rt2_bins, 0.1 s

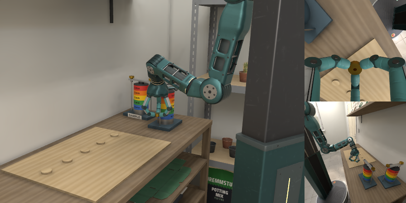R 425 83 108, -1 0 -100, -80 60 1, 23, tips 0 -20 136, 17 10 135, -17 10 135. Base. Camera -692 769 509, 83 -49 -25, -50 -86 2

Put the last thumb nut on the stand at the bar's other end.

0 131 125 133 128 128 143 241 128 128 128 128 128 128 128 128 128 128 128 128
